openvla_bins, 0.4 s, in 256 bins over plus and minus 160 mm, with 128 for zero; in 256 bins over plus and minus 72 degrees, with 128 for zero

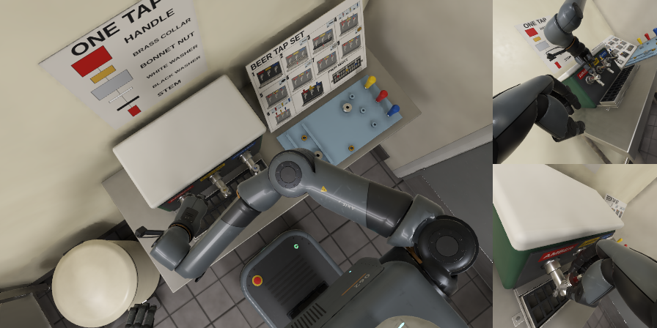R -153 134 1119, -1 19 98, 41 -90 18, 21, tips 13 26 123, 25 63 124, 6 63 125, -14 43 56. L -261 413 1071, 6 -36 93, -6 93 36, 22, tips 17 -27 123, 25 -66 124, 6 -66 125, -14 -66 121. Base. Camera 2107, 0 -19 -98

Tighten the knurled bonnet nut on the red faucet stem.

128 128 128 128 128 128 74 122 110 131 129 137 130 128 138 131 128 128 128 127 129 127 128 128 128 59 128 128 128 128 128 128 128 128 128 128 128 128 128 128 128
